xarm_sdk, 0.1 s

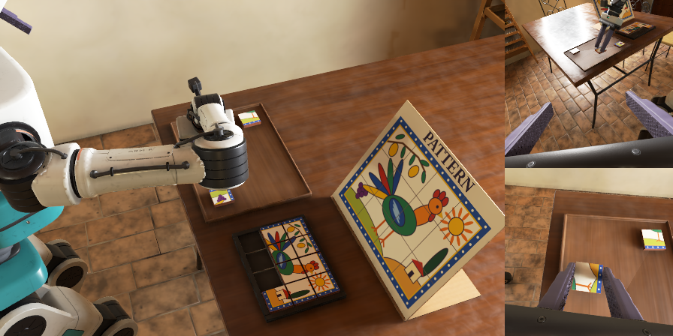R 516 -80 59, 26 46 -85, 87 -49 1, 49. L 275 363 237, 52 -66 -55, -79 -61 -2, 128. Camera -107 -948 1066, 47 51 -72, 74 -67 0
right.set_servo_cartesian([515.9, -80.4, 59.2, 179.6, -31.9, 61.0])
right.set_gripper_position(325)
left.set_servo_cartesian([274.6, 363.5, 237.2, -177.6, -56.6, -54.6])
left.set_gripper_position(850)

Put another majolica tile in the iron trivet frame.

right.set_servo_cartesian([503.7, -116.8, 75.2, 179.6, -31.9, 45.5])
right.set_gripper_position(265)
left.set_servo_cartesian([274.4, 363.2, 237.4, -177.5, -56.6, -54.6])
